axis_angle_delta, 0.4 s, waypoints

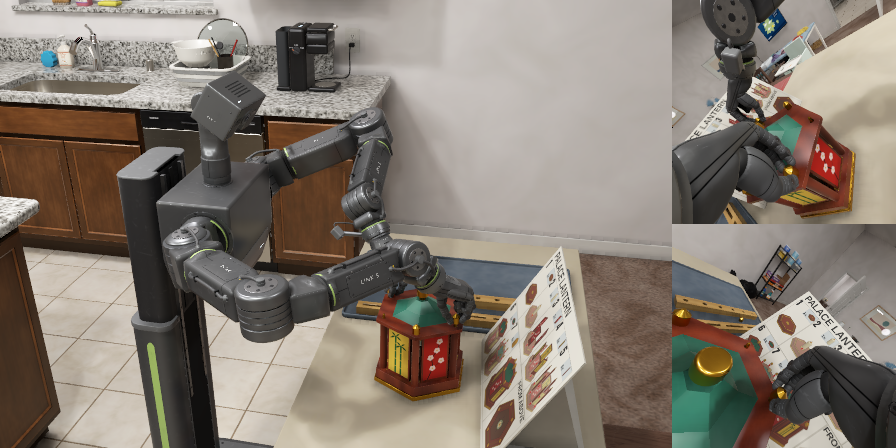R 608 -143 178, 10 5 -99, 86 50 11, 8, tips 12 28 105, 20 49 106, 5 49 106, -8 35 50, -18 34 45. L 459 -59 176, 7 -3 -100, -77 64 -8, 9, tips 12 -28 104, 20 -49 105, 5 -50 105, -8 -36 48, -18 -35 44. Base. Camera 678 -1396 979, -22 88 -43, 97 24 -2

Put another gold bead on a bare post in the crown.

right position: 0.0 0.0 -0.8; rotation: -0.34 0.94 0.01 0.9; gripper: 0.0; thumb: 0.2 0.6 -0.2; index: -0.1 -0.3 -0.1; middle: 0.0 -0.4 -0.1; ring: 0.0 0.0 0.0; little: 0.0 -0.1 0.0
left position: 0.0 0.0 0.1; rotation: -0.73 0.02 0.68 0.7; gripper: 0.0; thumb: 0.0 -0.8 -0.2; index: -0.1 0.4 -0.1; middle: 0.1 0.3 -0.1; ring: 0.0 0.0 0.0; little: 0.0 0.0 0.0
base: 0.0 0.0 0.0
